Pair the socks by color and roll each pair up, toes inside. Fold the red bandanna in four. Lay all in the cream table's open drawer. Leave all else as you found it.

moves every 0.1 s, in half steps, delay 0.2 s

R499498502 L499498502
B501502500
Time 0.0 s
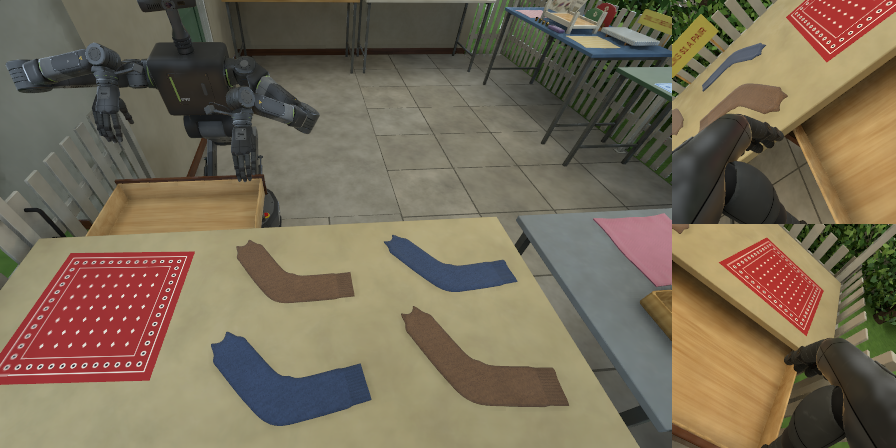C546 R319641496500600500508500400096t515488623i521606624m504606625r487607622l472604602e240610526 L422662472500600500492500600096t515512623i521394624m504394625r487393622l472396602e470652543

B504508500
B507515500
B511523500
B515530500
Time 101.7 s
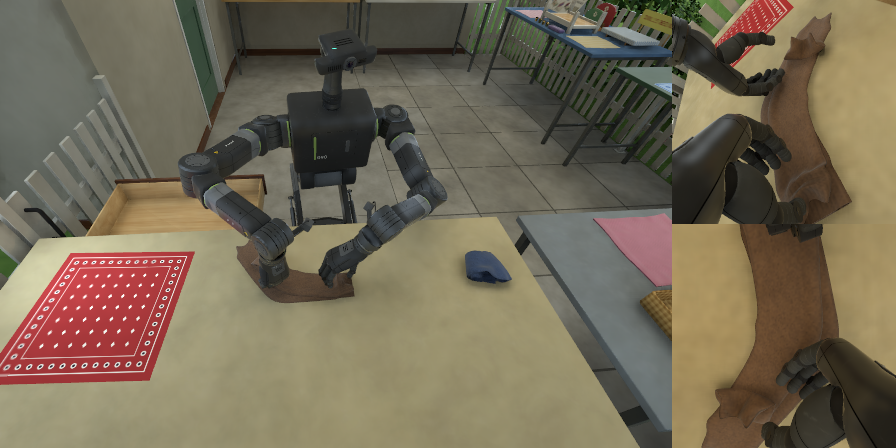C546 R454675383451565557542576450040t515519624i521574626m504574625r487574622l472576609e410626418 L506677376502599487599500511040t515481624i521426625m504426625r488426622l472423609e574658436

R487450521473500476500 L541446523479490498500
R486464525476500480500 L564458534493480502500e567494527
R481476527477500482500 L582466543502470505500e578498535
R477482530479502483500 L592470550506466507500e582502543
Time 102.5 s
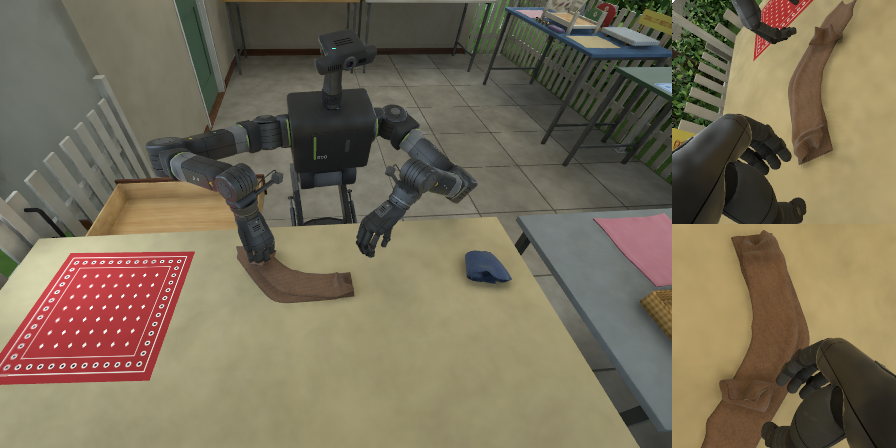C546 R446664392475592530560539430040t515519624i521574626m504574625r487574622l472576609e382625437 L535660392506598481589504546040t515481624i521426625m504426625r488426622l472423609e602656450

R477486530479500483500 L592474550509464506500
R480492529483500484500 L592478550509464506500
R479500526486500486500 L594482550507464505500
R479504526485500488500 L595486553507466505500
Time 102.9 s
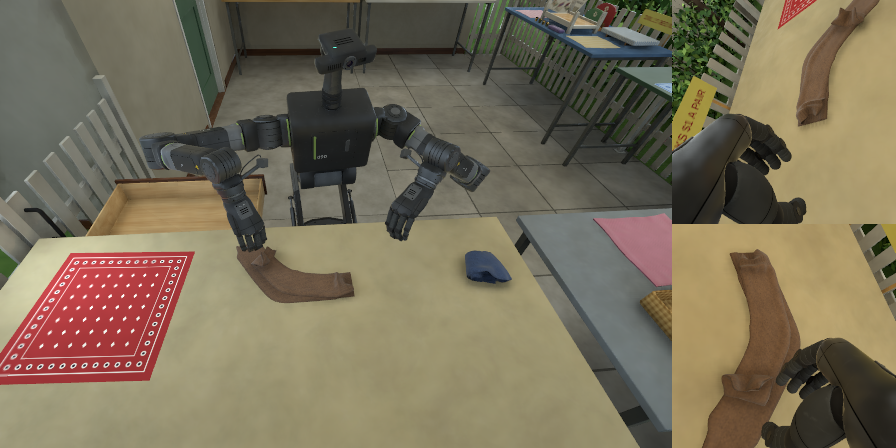C546 R442663397485597517563523426040t515519624i521574626m504574625r487574622l472576609e372630450 L552656401506599487576505565040t515481624i521426625m504426625r488426622l472423609e615654463

R481506527485500488500 L593486552507464505500
R481506527485500488500 L593486552509464506500
R480504524487500489500 L593486552507464505500
R480504524485500488500 L595486553507464505500
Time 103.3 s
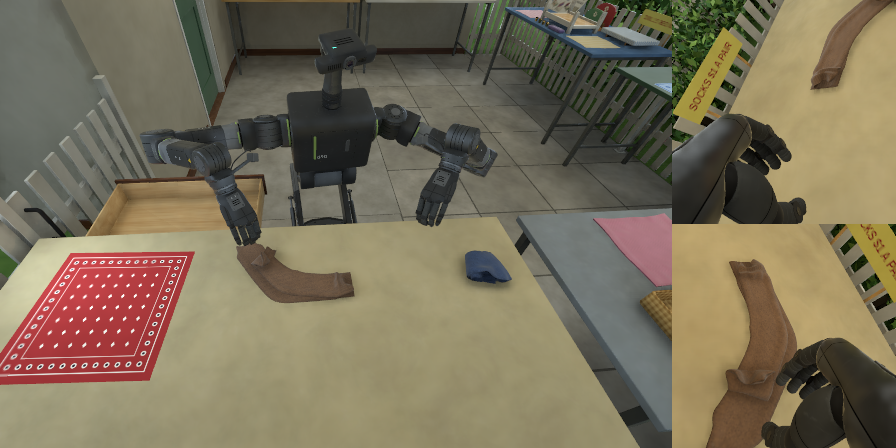C546 R438664402494600507564509424040t515519624i521574626m504574625r487574622l472576609e366634463 L571654412504600492556504583040t515481624i521426625m504426625r488426622l472423609e626652480

R481506527485500488500 L593486552507466505500
R479506526485500488500 L596486551509464506500
R482504523487500489500 L585486547507468505500
R490502515 L551492529503480503500
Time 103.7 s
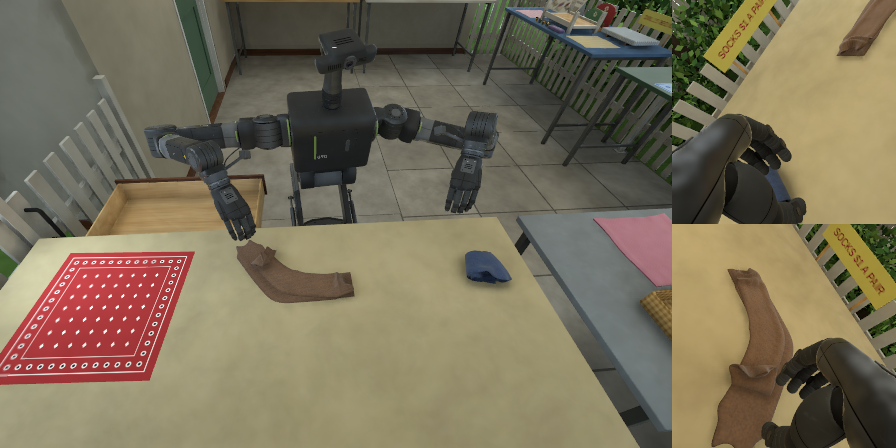C546 R434666406503600496565495424040t515519624i521574626m504574625r487574622l472576609e362638477 L591651423501600498533502594040t515481624i521426625m504426625r488426622l472423609e633647501

L517496511
hold
R499500497
hold
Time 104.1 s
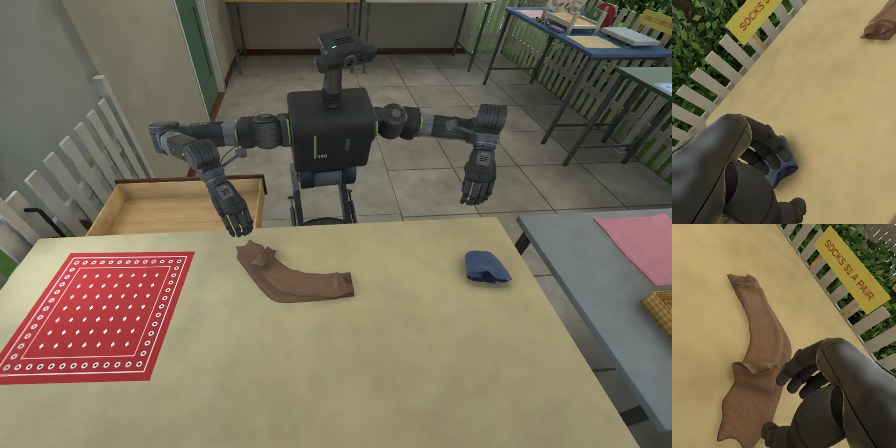C546 R433666408506600493564491424040t515519624i521574626m504574625r487574622l472576609e361640482 L597650427500600499524501597040t515481624i521426625m504426625r488426622l472423609e634644508

hold
hold
R497498501 L497500501
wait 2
L500498500
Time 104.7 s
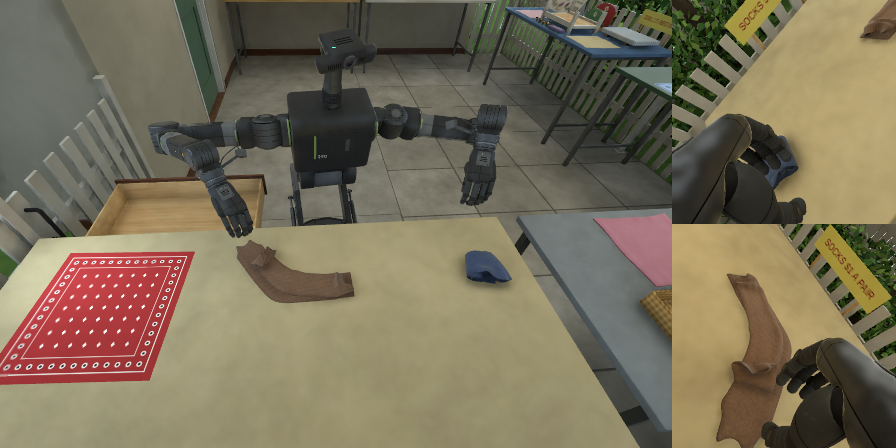C546 R433666408505600493564491424040t515519624i521574626m504574625r487574622l472576609e361640483 L597650427500600499524501597040t515481624i521426625m504426625r488426622l472423609e634644508

hold
R500500500
R501526496502500501500
R504564489507500505500
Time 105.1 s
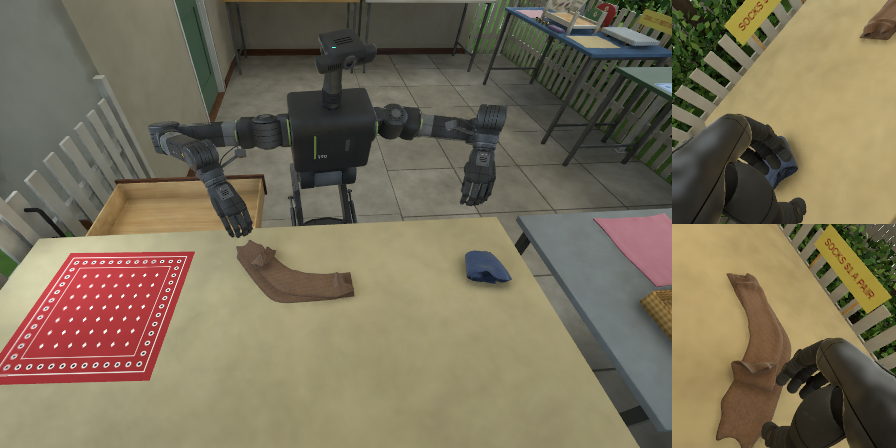C546 R433667408505600493564491424040t515519624i521574626m504574625r487574622l472576609e361640483 L597650427500600499525501597040t515481624i521426625m504426625r488426622l472423609e634644508

R508586486508500507500
R508588486508500507500
R506566491505498504500
R503540497
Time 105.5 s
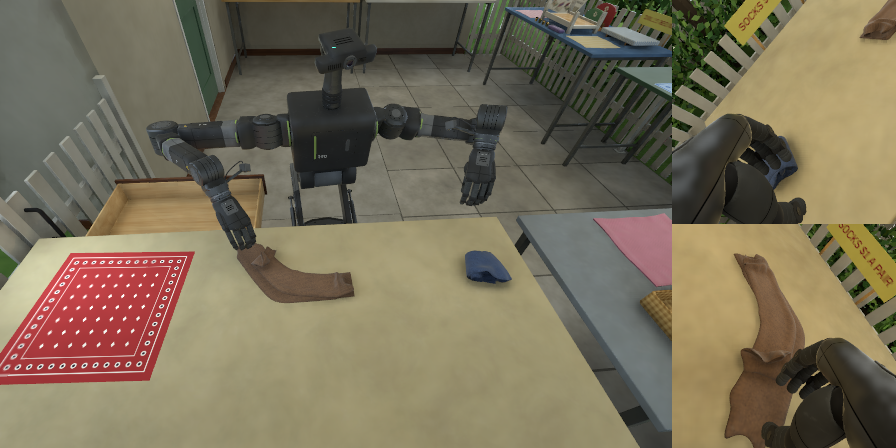C546 R434682405501600499565498424040t515519624i521574626m504574625r487574622l472576609e361639479 L597650427500600499525501597040t515481624i521426625m504426625r488426622l472423609e634644508

R500524500500500500500
R499520502
R499516502
hold
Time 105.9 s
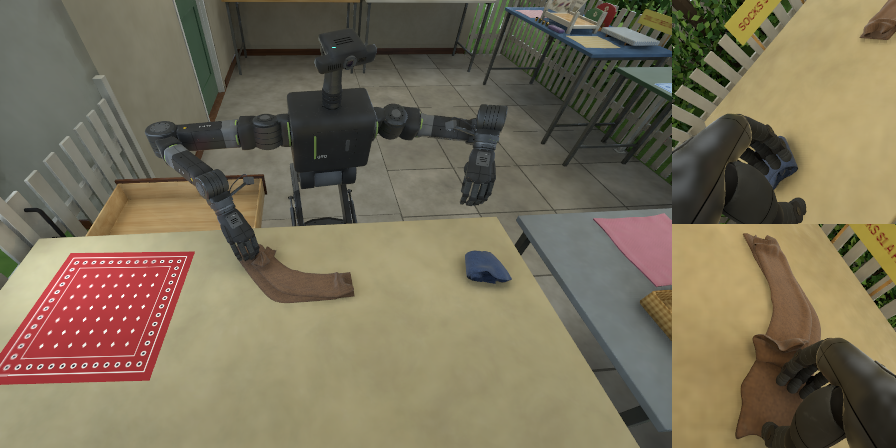C546 R434689405501600500565499424040t515519624i521574626m504574625r487574622l472576609e362639477 L597650427500600499525501597040t515481624i521426625m504426625r488426622l472423609e634644508

Rt500501500
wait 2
Rt500504500i500497500m500497500r500496500l500496500
Rt500505500i500495500m500496500r500494500l500494500
Ri500495500m500496500l500494500
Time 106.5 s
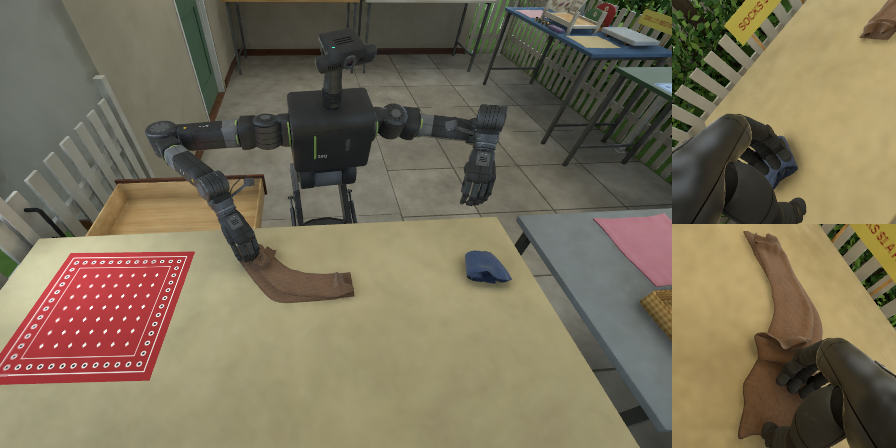C546 R434690405501600499565499424040t515519624i521574625m504574625r487573622l472575609e362639477 L597650427500600499525501597040t515481624i521426625m504426625r488426622l472423609e634644508

Rt500505500i500495500m500496500r500494500l500495500
Ri500495500m500496500r500494500l500495500
Rt500505500i500494500m500496500r500494500l500495500
Rt500505500i500494500m500496500r500494500l500495500
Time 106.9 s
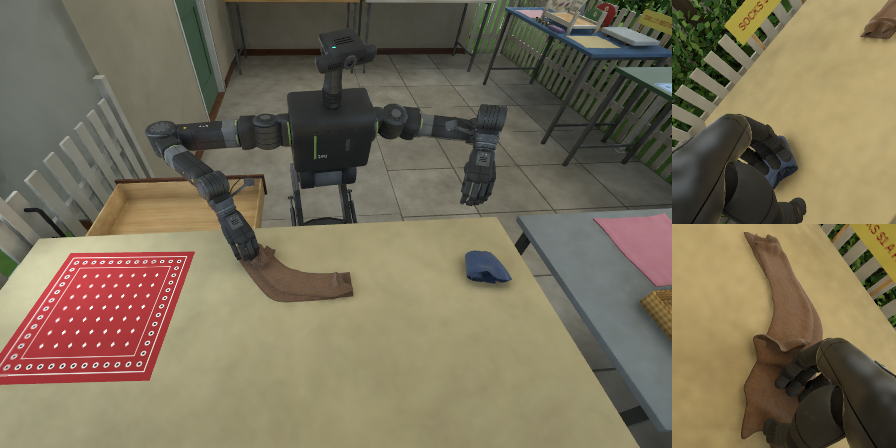C546 R434689405501600499565499424030t515523624i521569626m504568625r487565622l472568609e362639477 L597650427500600499524501597040t515481624i521426625m504426625r488426622l472423609e634644508

Rt500505500i500494500m500496501r500494500l501495500
Rt500505500i500494500m500496501r500494500l501495500
Rt500505500i500493500m500495500r500494500l500495500
Rt500505500i500493500m500494500r500494500l500496500
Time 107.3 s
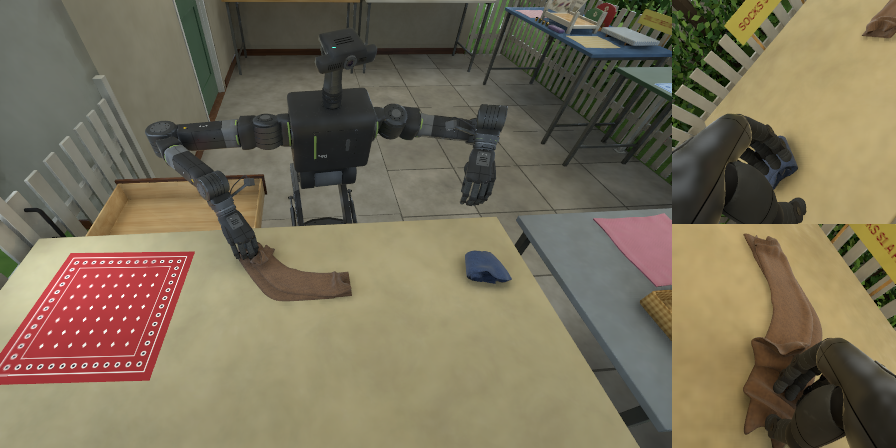C546 R434689405501600499565499424018t515529625i521562626m504563626r487557622l473561609e362639477 L597650427500600499524501597040t515481624i521426625m504426625r488426622l472423609e634644508

Rt500506500i500493499m500495500r500494500l500496500
Rt500506500i500492499m500495500r500494499l500495500
Rt500506500i500493499m500495500r500495499
Rt500506500i500494500m500495500l500495500
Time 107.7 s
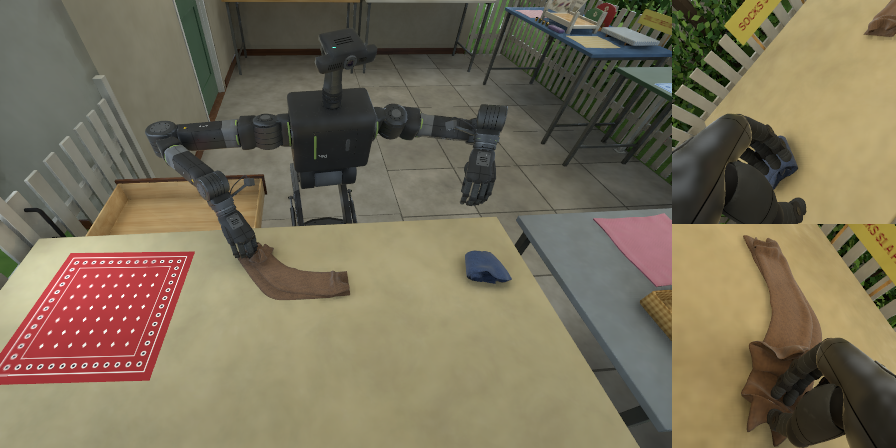C546 R434689405501600499565499424007t515534625i521555626m504557625r487550622l472556609e362639477 L597650427500600499525501597040t515481624i521426625m504426625r488426622l472423609e634644508

Rt500507500i500494499m500495500l500495500
Rt500508500m500495500
Rt500503499m500494500
Rt501510497i499494498m500497499
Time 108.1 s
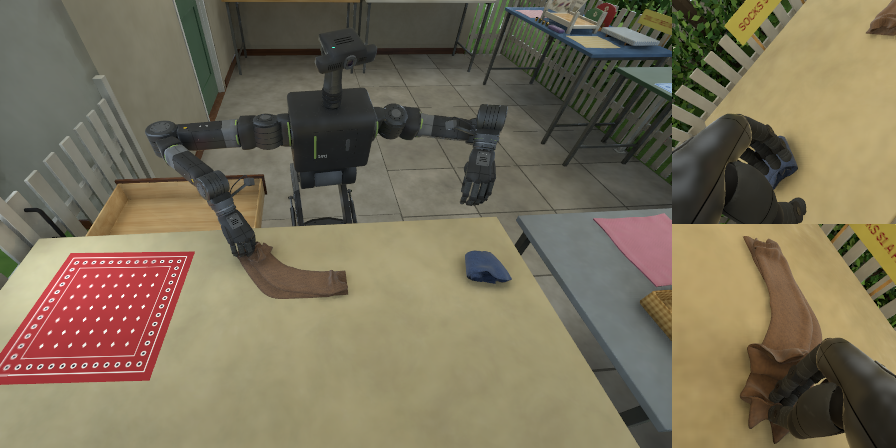C546 R434689405501600499565499424000t514537626i522551626m504552626r487547621l472550609e362639477 L597650427500600499525501597040t515481624i521426625m504426625r488426622l472423609e634644508

Rt502519493i499490496m501496497
R497508501t503527490i498487494m501495496
Rt503527490m501494497
Ri498486494
hold
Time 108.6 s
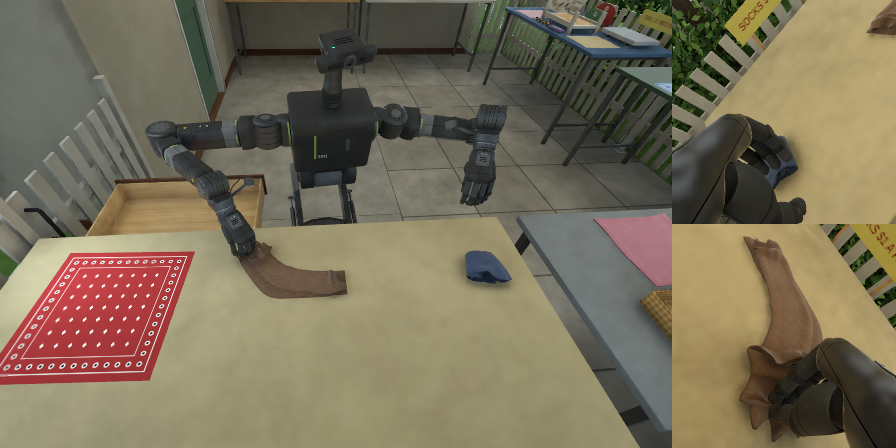C546 R434689405501600499565499424000t514539625i521551626m504551626r487547621l472549609e362639477 L597650427500600499525501597040t515481624i521426625m504426625r488426622l472423609e634644508

hold
hold
R501502498503500503500i495488495
R506482491513500510500
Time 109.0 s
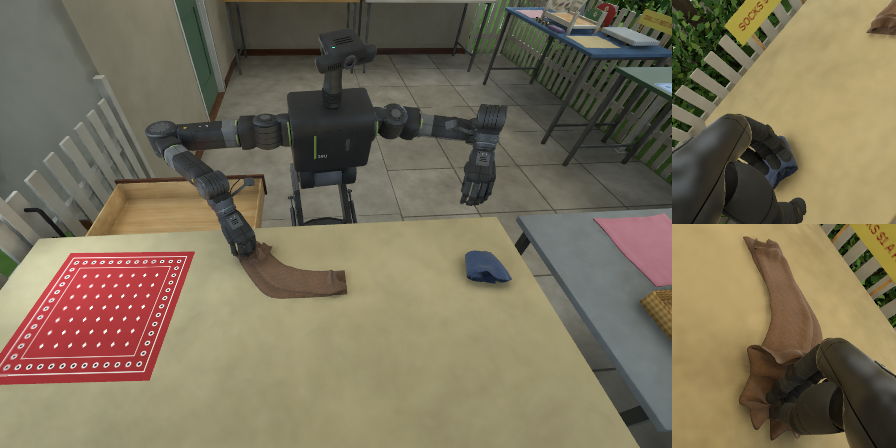C546 R434689405500600499565499424000t514540625i525549625m504551626r487547621l472549609e362639477 L597650427500600499525501597040t515481624i521426625m504426625r488426622l472423609e634644508

R513462484523500518500
R520452478527500524500
R524456473529500524500
R528462468529500524500e549468393
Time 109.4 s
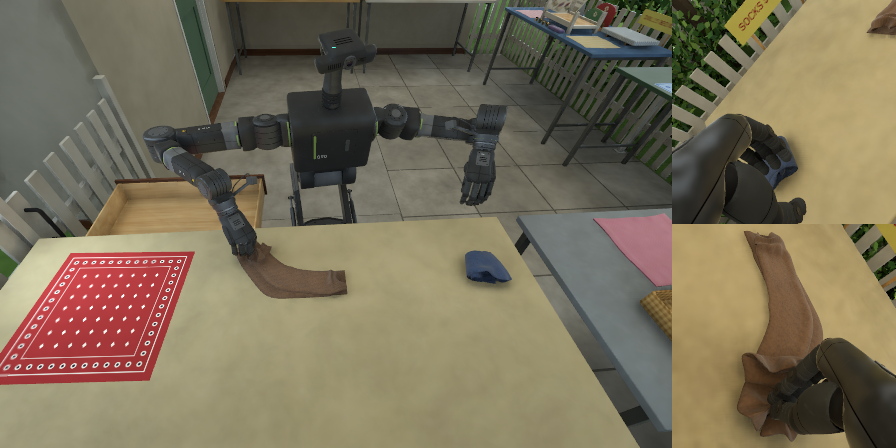C546 R436684402490599513564516425000t514540625i523549625m504551626r487547621l472549609e365637464 L597650427500600499524501597040t515481624i521426625m504426625r488426622l472423609e634644508

R531468465528500526500
R534478464528500526500
R537488461530500527500
R537494456531500525500
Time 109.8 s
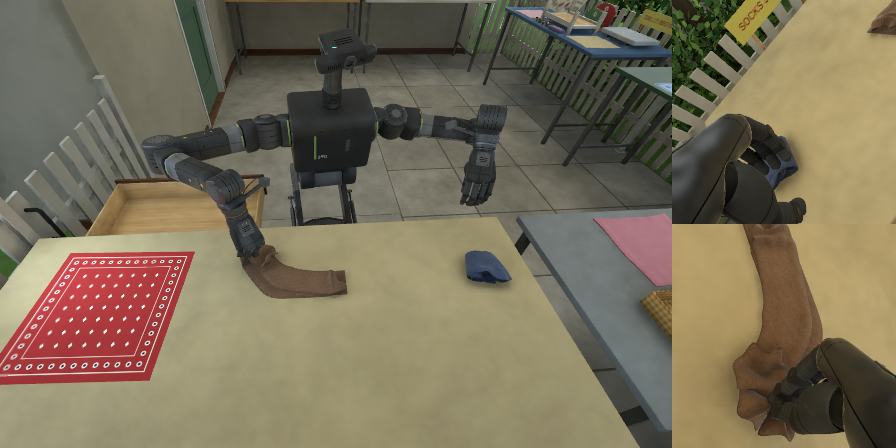C546 R442677396472590533559543431000t514540625i523549625m504551626r487547621l472549609e378631442 L597650426500600499524501597040t515481624i521426625m504426625r488426622l472423609e634644508

R537498456531500525500
R536508458529500524500
R535518460527498524500
R536526458527498524500
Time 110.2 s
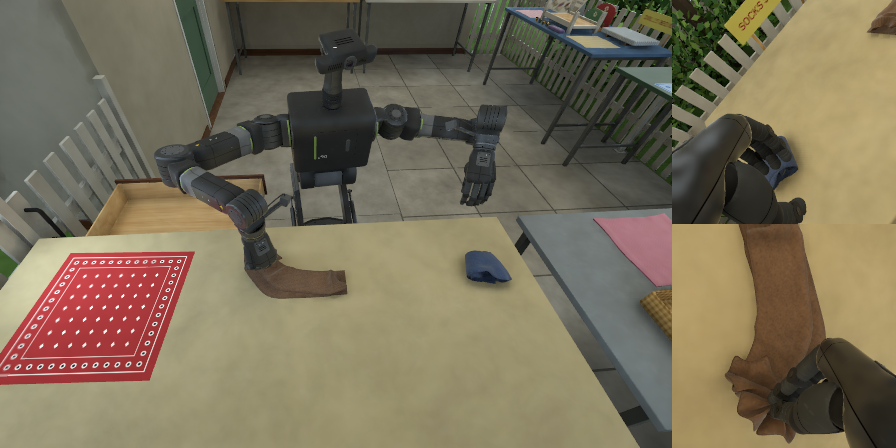C546 R449676387457574552548567444000t514541625i523549625m504551626r487547621l472549609e397628424 L597650426500600499525501597040t515481624i521426625m504426625r488426622l472423609e634644508

R532526463523500522500e601506452
R520518478514500514500 Le500496500
hold
hold
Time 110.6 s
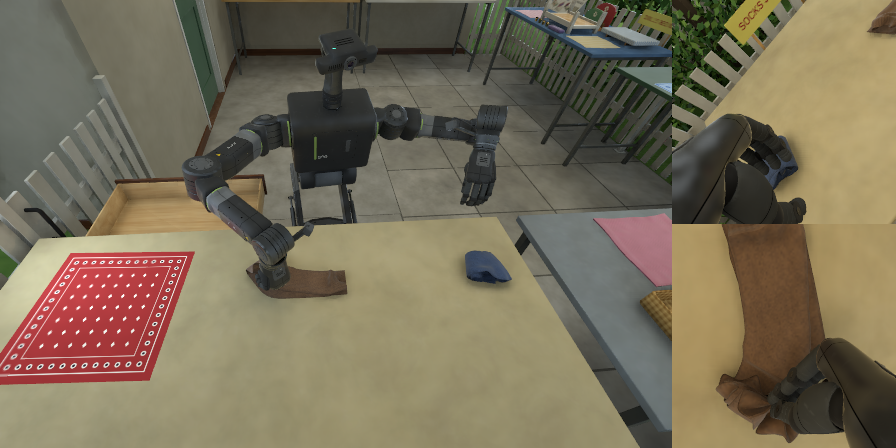C546 R455681380447557563537582457000t514541625i523549625m504551626r487547621l472549609e416629414 L597651426500600500525500597040t515481624i521426625m504426625r488426622l472423609e634644508

hold
hold
hold
hold
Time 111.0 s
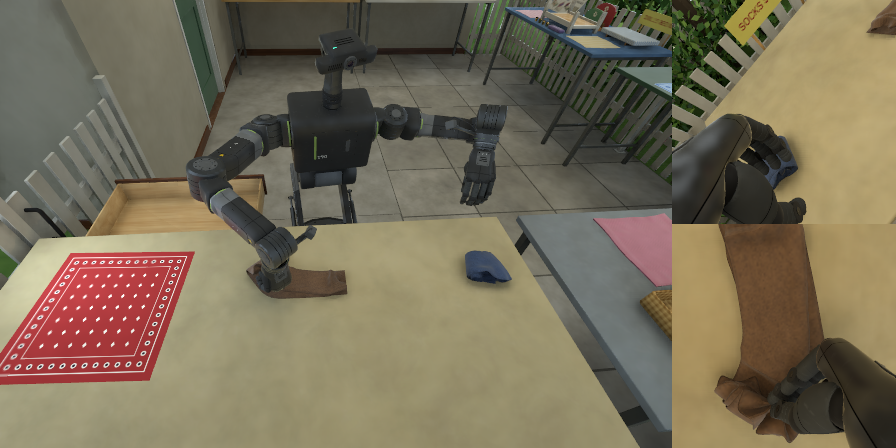C546 R455681380447558562537582456000t514541625i523549625m504551626r487547621l472549609e416629415 L597650427500600499524501597040t515481624i521426625m504426625r488426622l472423609e634644508

R497498501
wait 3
Rt503519492i498491496m500496497r500503501l499502501
Rt502502497i499506500m499508499r500509501l498512502
Rt501484499i499520501m500517499r498525502l500523501
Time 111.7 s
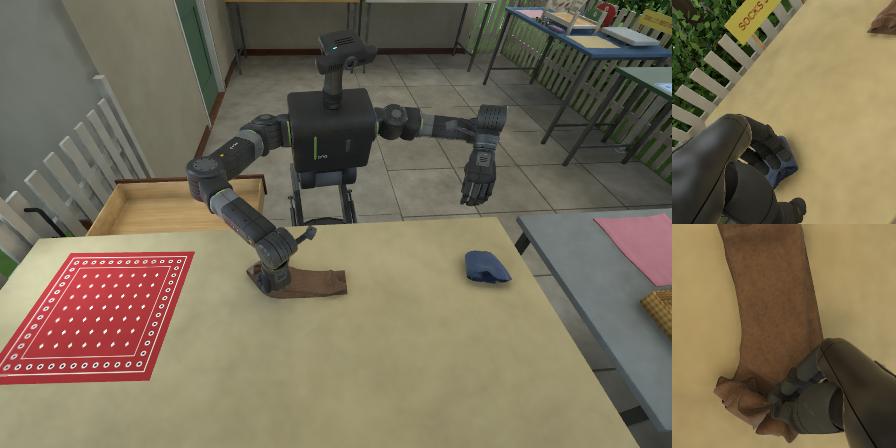C546 R455681380447558562537582456000t514541625i523549625m504552626r487548621l472550609e416629415 L597650427500600499525501597040t515481624i521426625m504426625r488426622l472423609e634644509

Rt501478500i499522500m500521500r499523500
Rt501478501i499518499r501516499l502514498
Rt500490500i499509499r502506499l501507499
Rl501504499
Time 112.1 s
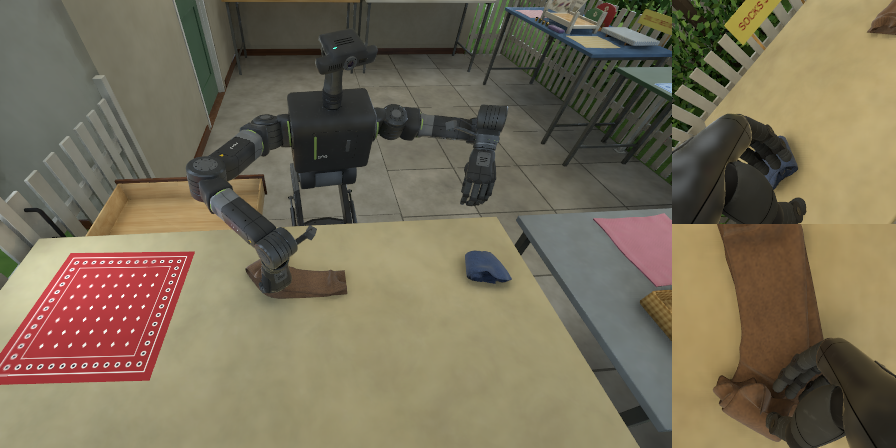C546 R455681380447558562537582456035t515522625i521571626m504572625r486572622l472572610e416629415 L597650427500600499525501597040t515481624i521426625m504426625r488426622l472423609e634644509

Ri500501500
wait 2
R504496495
R513494484
R520490476502500501500
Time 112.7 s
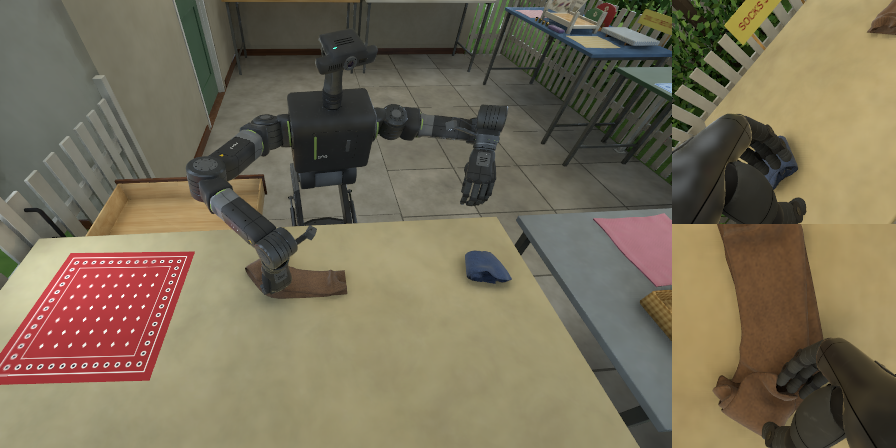C546 R455681380447558562537582456040t515519624i521574625m504574626r488574622l473576609e417629414 L597650427500600499525501597040t515481624i521426625m504426625r488426622l472423609e634644509

R523490475
R516474481493500495500
R505450493482500486500
R494432504474500479500
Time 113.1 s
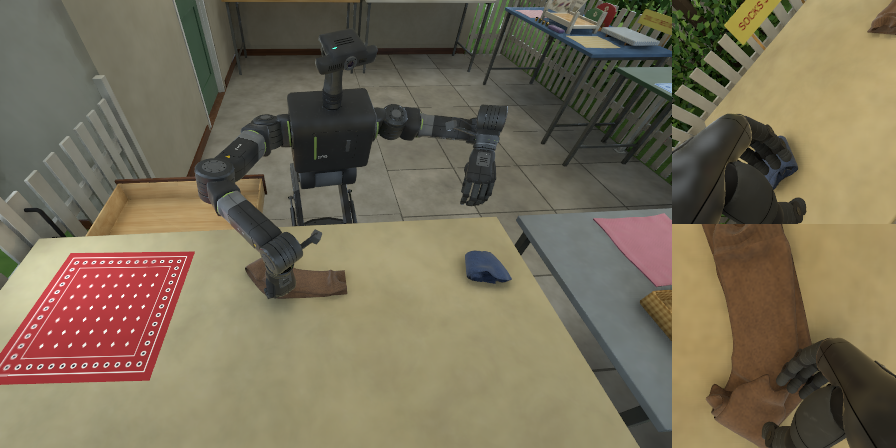C546 R460678375447558562538581456040t515519624i521574625m504574626r488574622l473576609e424628412 L597650426500600499524501597040t515481624i521426625m504426625r488426622l472423609e634644508

R489432511471500476500
R485446516470500473500e421478537
R481464520470500473500
R477476525470500473500
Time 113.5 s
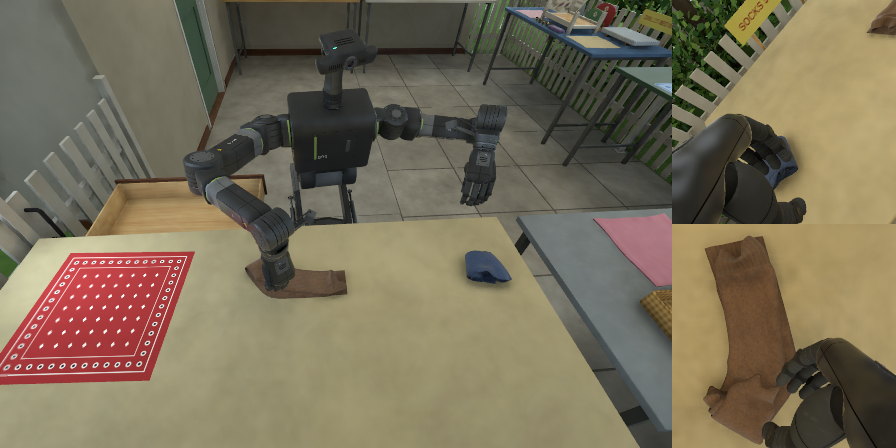C546 R459667375457575550549566443040t515519624i521574625m504574626r488574622l473576609e409622418 L597650427500600499525501597040t515481624i521426625m504426625r488426622l472423609e634644509

R476480527469500475500
R476480527469500475500
R476480527472500474500
R470488531472500474500
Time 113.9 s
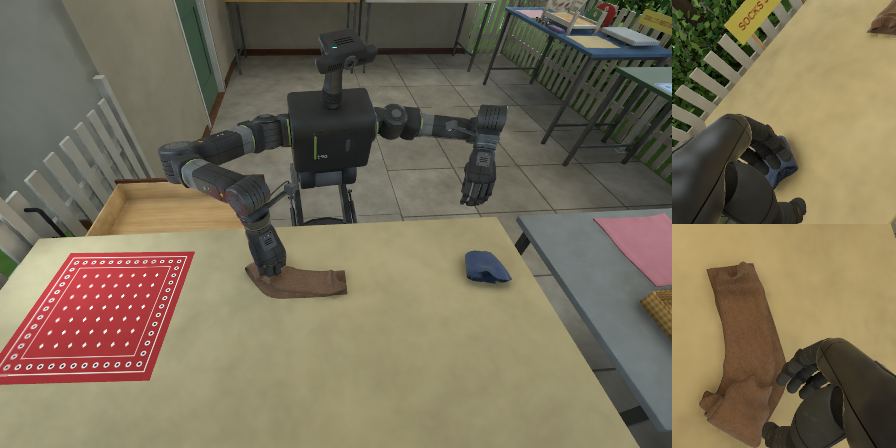C546 R456663379473591531559541431040t515519624i521574625m504574626r488574622l473576609e391624429 L597650427500600499525501597040t515481624i521426625m504426625r488426622l472423609e634644509

R458500535470502473500
R450510538470500473500
R448510540472500474500
R450512540471500476500
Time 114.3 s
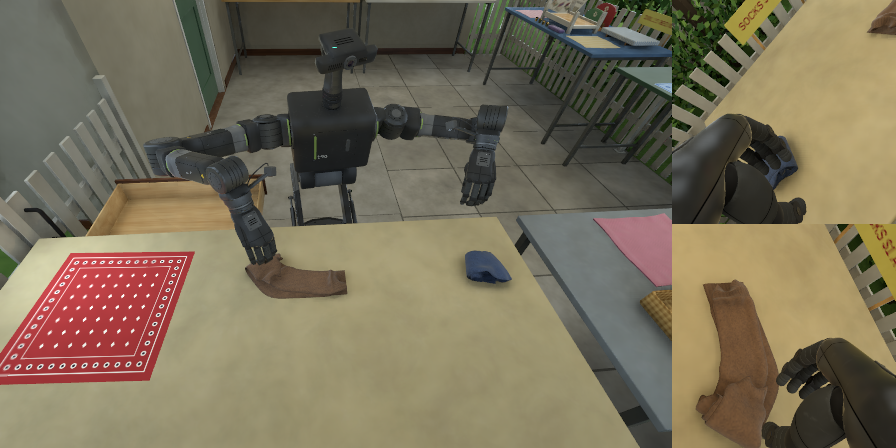C546 R449662385491599510564513424040t515519624i521574625m504574626r488574622l473576609e375631446 L597650426500600499525501597040t515481624i521426625m504426625r488426622l472423609e634644509

R452512539469500475500
R465508529478500480500
R481502514
R497500503499500497500
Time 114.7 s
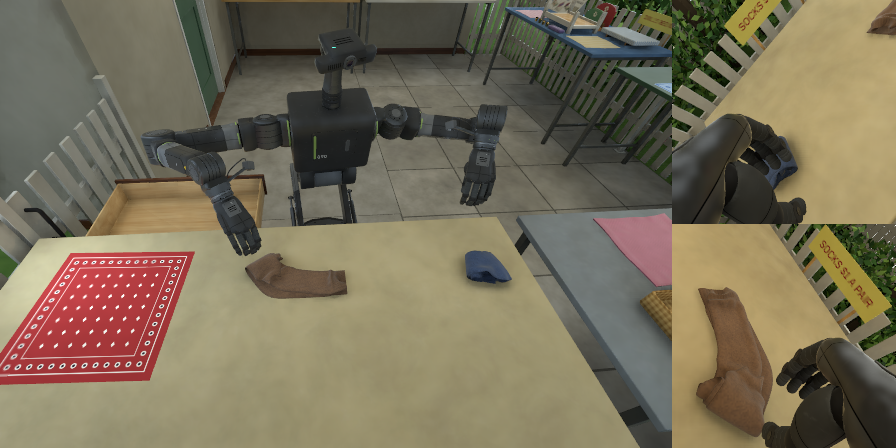C546 R439665392510599487564483425040t515519624i521574625m504574626r488574622l473576609e363637470 L597650427500600499525501597040t515481624i521426625m504426625r488426622l472423609e634644508

hold
hold
R514520501498502499500t500497500i500503500m500503500r500504500l500504500
R528542500497502497500t500491500i500509500m500509500r500510500l500508500
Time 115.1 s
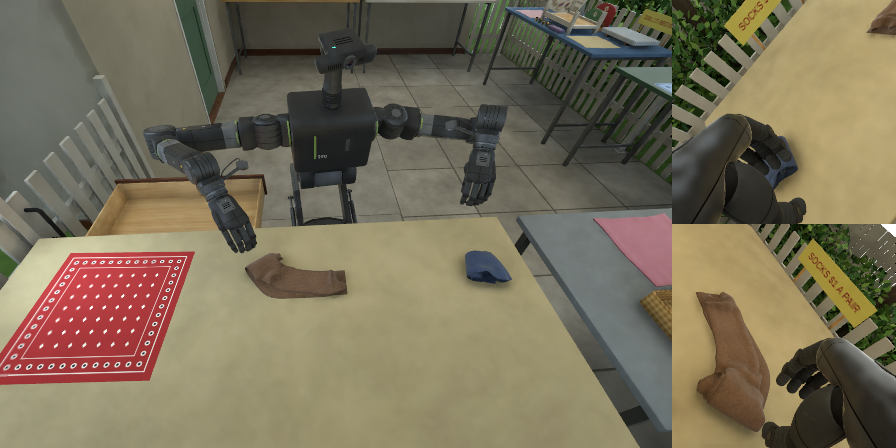C546 R439665392512598486564482425040t515519624i521574625m504574626r488574622l473576609e363637471 L597650426500600499524501597040t515481624i521426625m504426625r488426622l472423609e634644508

R535554499497502497500t500489500i500511500m500511500r500512500l500509501
R533554498495504496500
R526548500i500504500l500503500
R515540500l500502499
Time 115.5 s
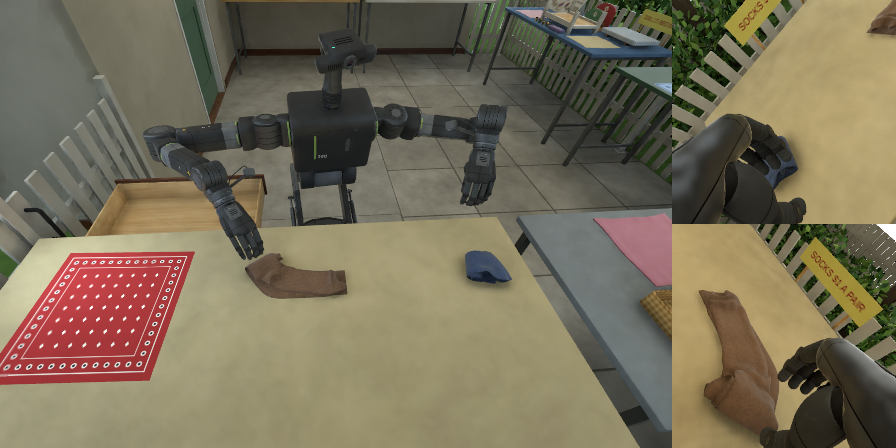C546 R444674392513598484562480424059t515510624i521584625m504584626r488585622l472586610e364638468 L597650427500600499525501597040t515481624i521426625m504426625r488426622l472423609e634644508

R507536498m500501500
R503534499
R501532498
R501530498
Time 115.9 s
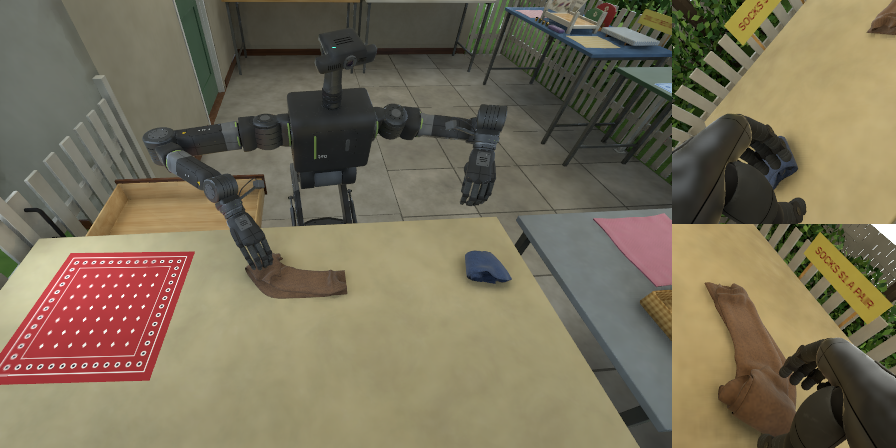C546 R448683391514598483561478424063t515508624i521586625m504586625r488587622l472588609e364639467 L597650427500600499525501597040t515481624i521426625m504426625r488426622l472423609e634644508

R500518500
hold
hold
hold
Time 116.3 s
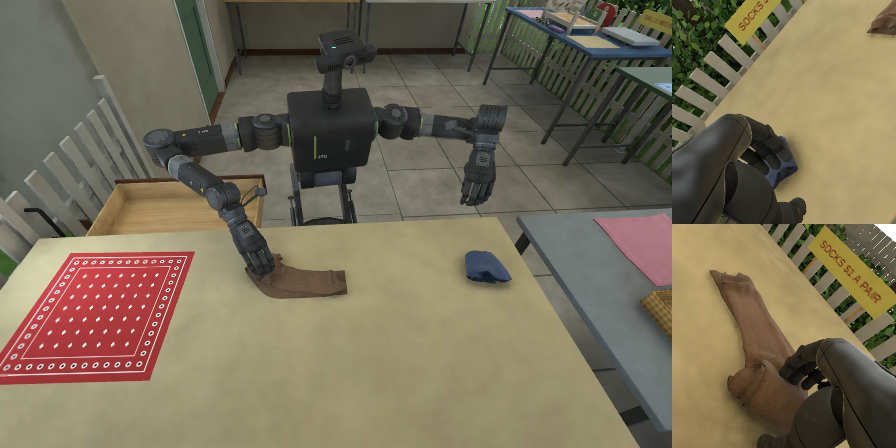C546 R448688391514598483561478424063t515508624i521586625m504586625r488587622l472589609e365639466 L597650427500600499525501597040t515481624i521426625m504426625r488426622l472423609e634644508

Rt500506500i500494500m500494500r500495500l500494500
R500500500t500512500i500489500m500489500r500489500l500488500
Rt500513500i500488500m500488500r500488500l500488500
Rt500511500i500488500m500487500r500488500l500488500
Rt500509500i500488500m500487500r500487500l500488500
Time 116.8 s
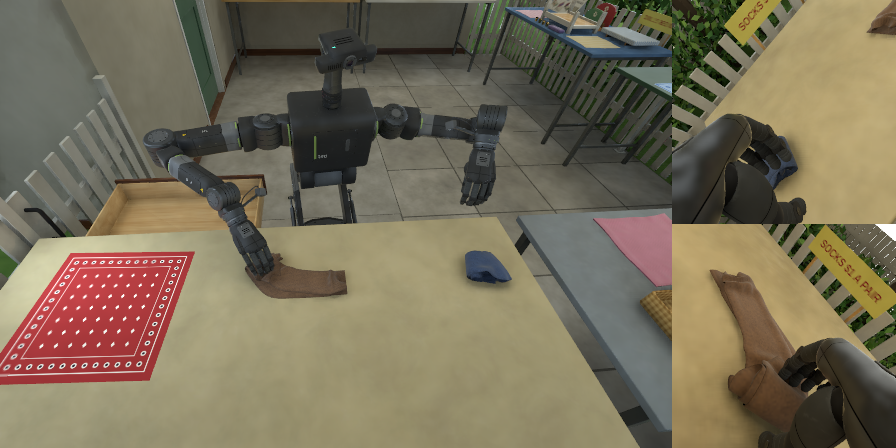C546 R448688391514598483561478424048t515516624i521578625m504578626r488579622l472579609e365639466 L597650427500600499525501597040t515481624i521426625m504426625r488426622l472423609e634644508

Rt500509500i500488500m500488500r500487500l500489500
Rt500510500i500494500m500494500r500494500l500495500
Rt501500500i500498500r500494499l500495500
Rt501507498i500494499m500496499r500493500l500493500
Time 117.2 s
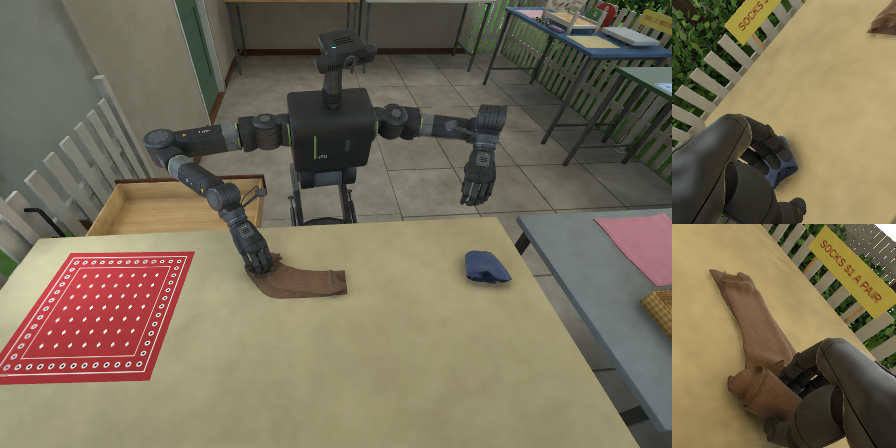C546 R448688391514598483561478424022t515527624i521564626m504563626r488563622l472565609e365639466 L597650427500600499524501597040t515481624i521426625m504426625r488426622l472423609e634644508

Rt501514496i500489497m500493498r500493500
Rt502519494i499488496m500493497
Ri499491497m500494498r500497500l501497500
Rt501510497i499493498m500496499
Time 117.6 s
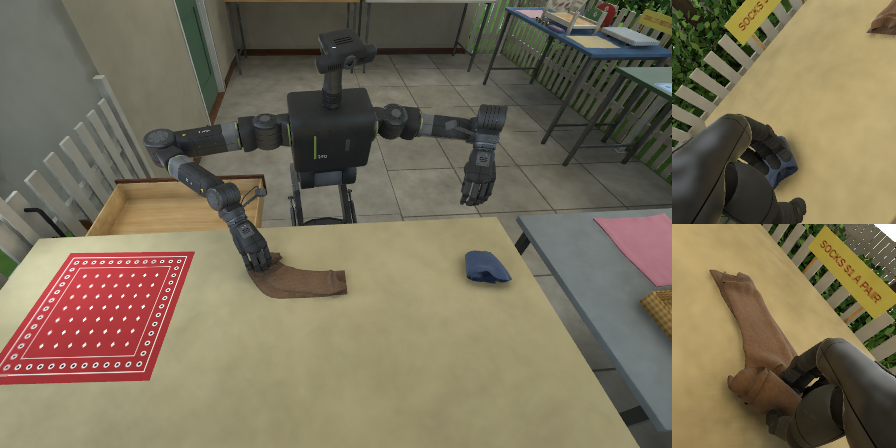C546 R448688391514598483561478424008t516535623i521558625m504558625r488556622l472558609e365639466 L597650427500600499525501597040t515481624i521426625m504426625r488426622l472423609e634644508

R502500501t501508497i500494498r500498500
Rt500506499i500494499r500498500l500498500
Rt500503499i500495499
R500500500t500502500i500496499m501498500r500498500l500498500
